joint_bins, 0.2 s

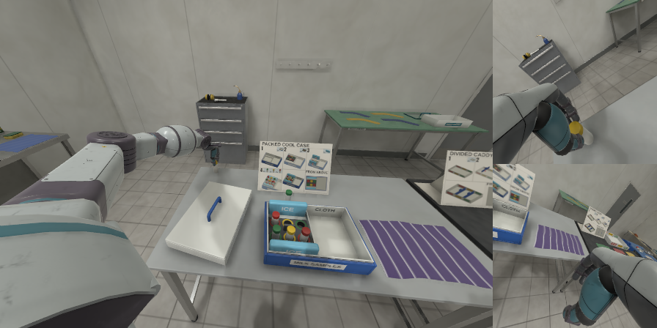R joints 86 102 -82 139 55 -52 51, 460 -424 232, 1 0 -100, 100 0 1, 60, tips 22 18 153, 30 98 155, 6 98 155. L joints 88 68 -90 57 74 -38 33, 750 811 93, 0 0 -100, -84 -54 0, 26, tips 21 -32 154, 30 -80 155, 6 -79 155. Torso joints 524. Base. Head 39 34. Camera 151 56 698, 65 52 -56, 63 -78 0

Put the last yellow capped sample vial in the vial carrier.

128 128 128 128 128 128 128 128 128 128 128 128 128 128 128 128 128 129 129 128 130 127 127 129 23 128 123 127 128 131 127 128 130 128 128 128 128 128 128 128
